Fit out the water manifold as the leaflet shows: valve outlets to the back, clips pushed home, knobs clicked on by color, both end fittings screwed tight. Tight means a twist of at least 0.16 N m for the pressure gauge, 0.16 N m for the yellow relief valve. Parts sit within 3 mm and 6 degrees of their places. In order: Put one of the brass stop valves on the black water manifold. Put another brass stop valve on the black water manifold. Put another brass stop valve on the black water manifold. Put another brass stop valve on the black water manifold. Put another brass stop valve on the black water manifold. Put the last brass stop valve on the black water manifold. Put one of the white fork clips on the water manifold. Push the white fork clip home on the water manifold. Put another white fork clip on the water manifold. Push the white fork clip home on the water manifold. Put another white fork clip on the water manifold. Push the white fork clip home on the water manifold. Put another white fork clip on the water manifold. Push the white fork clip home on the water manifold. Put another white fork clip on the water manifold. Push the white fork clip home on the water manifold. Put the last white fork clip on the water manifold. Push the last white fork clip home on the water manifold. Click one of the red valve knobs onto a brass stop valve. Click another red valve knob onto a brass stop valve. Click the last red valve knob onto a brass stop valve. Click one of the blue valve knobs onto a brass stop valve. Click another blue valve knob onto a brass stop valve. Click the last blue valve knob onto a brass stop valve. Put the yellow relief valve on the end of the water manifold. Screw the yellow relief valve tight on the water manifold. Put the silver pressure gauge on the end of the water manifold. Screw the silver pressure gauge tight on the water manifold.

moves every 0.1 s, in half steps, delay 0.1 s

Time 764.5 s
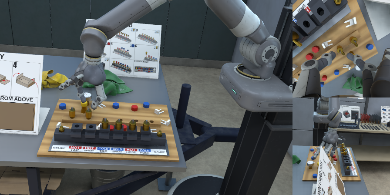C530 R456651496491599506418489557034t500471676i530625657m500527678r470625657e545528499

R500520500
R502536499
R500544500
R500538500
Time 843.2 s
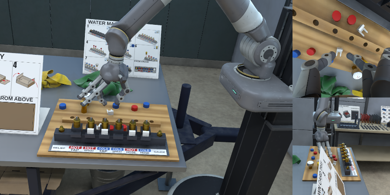C530 R477659512494600495410493457033t500471676i530623659m500527678r470623658e551520508

Ri500503497r500502498
hold
hold
R500514503500504500500
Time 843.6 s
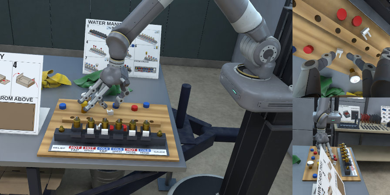C530 R477661512493600496414492449033t500471676i530622659m500527678r470623659e550520508

R500528503500506500500
R500534503499506498500
R498530501t500504500i500503497m500496500r500502498
R500520500500500500500t500505500m500495500
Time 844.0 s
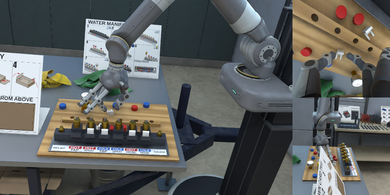C530 R477666513494600496412492452033t500471676i530622659m500527678r470623659e547523508

R502510499t500505500
Rt500505500i500503497m500495500
Rt500505500m500495500
Rt500502500m500499500
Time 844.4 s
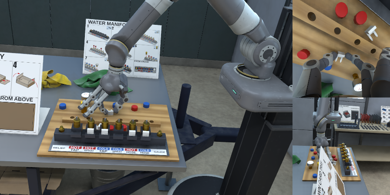C530 R477669513494600496412493452023t500476676i530621660m500522678r470622659e546525508

Rt500503499i500503497m500495498r500502498
Rt500506497i500499500m500489496r500498501
Rt500509496i500495504m500485494r500494505
R500498500i500493505r500492506
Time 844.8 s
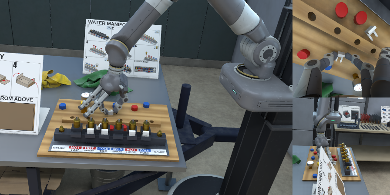C530 R477669513494600496412492452020t500477676i530619662m500520678r470620661e546525509

R500482500t500509497i500495504m500486495r500494504
R496460495t500509497i500497502r500496503
R490424475500502500500i500499500r500499501e535466477
R481394451500506500500i500499501e547460463
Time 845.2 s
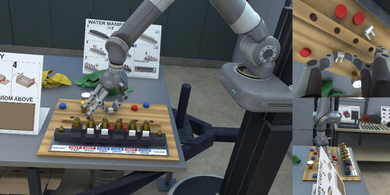C530 R477665512493600496412492452019t500478675i530610669m500520677r470607671e548523508

R467378417500510500500i500496502
R455382393502512499500i500494503
R450408379502512499500i500496502
R449442375502514499500i500495503r500499500
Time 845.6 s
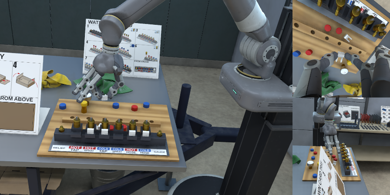C530 R470640496493600496410492458019t500478675i530605672m500520677r470609670e557516499

R449472375502514499500i500494503
R449496375500512500500
R450522379500512500500i500497501r500495503
R455544390500512500500i500497501r500493504
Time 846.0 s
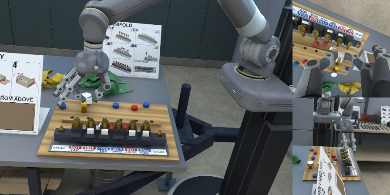C530 R459632468493600498406493467019t500478675i530599675m500520677r470607670e553524486

R467574417500508503500
R479594448498506504500
R490582478i500498501r500497501
R496554495498500501500
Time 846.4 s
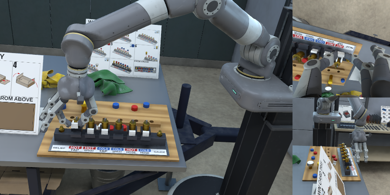C530 R452647449493600500404493474019t500478675i530596676m500520677r470601674e545542476

R500524503r500497501
R501506502r500496501
hold
hold
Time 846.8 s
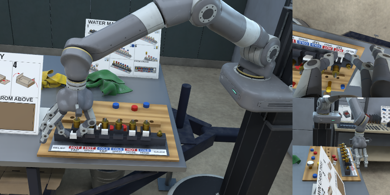C530 R451654449493600499404493474019t500478675i530594677m500520677r470597675e543545475

hold
R501504504498502501500
R503506507
R505508509498502501500
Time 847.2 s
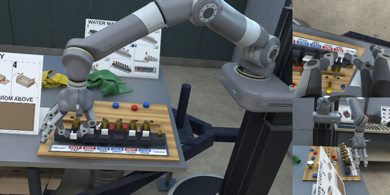C530 R452655449492600498403492475019t500478675i530594677m500520677r470594676e543545475

R503506507498502501500
R502504509
R500500510
R500500513
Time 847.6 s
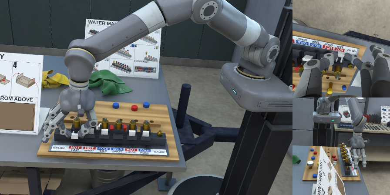C530 R452656451492600498403491476019t500478675i530594677m500520677r470594676e544544476

R500500513
R499500511
R499500508
hold
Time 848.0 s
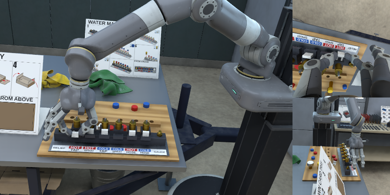C530 R452656454492600498403491476019t500478675i530594677m500520677r470594676e544543477

R500500503
hold
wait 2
R500500500494500499500t500504499m500494498
R500498500492500499500t500499500m500501500
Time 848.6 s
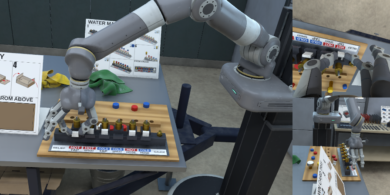C530 R452656454492600498403491476019t500478675i530594677m500520677r470594676e543543478

R500498503t500498500m500502500
R501498502t500497500m500502500
R502486499t500497500m500502500
R499470498i500502499m500502500r500502499
